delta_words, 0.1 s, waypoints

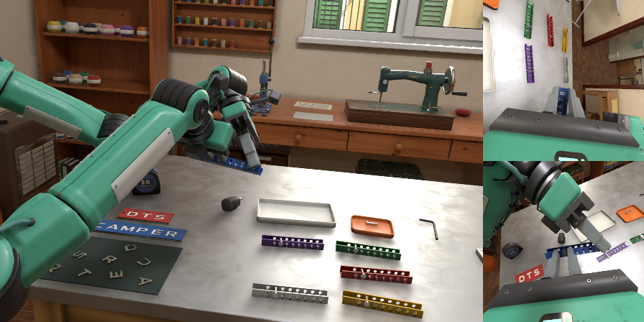R -34 283 851, 27 64 72, 92 5 -39, 17. L 43 296 841, 32 64 -70, -28 -64 -72, 20. Camera 469, 2 33 95, 100 -5 0

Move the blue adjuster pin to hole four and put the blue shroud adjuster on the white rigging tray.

R right 0 tipaway 0 close 7 L left 1 tipaway 0 close 20
